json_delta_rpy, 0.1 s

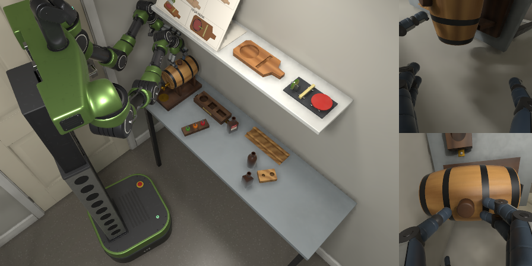R 597 294 231, 9 2 -100, -97 -22 -9, 46, tips 0 -31 145, 12 35 147, -12 30 147. L 645 464 240, 51 -58 -63, -14 67 -73, 126, tips 0 79 143, 12 -78 144, -12 -78 145. Base. Camera -3 -942 1617, 28 47 -84, 86 -51 0

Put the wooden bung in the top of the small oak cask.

{"right": {"position": {"x": -1.1, "y": -0.1, "z": 2.2}, "rotation": {"roll": 0.2, "pitch": -4.0, "yaw": 0.0}, "grip": 0.36, "index": {"index_x": 0.0, "index_y": -2.8, "index_z": -0.4}}}
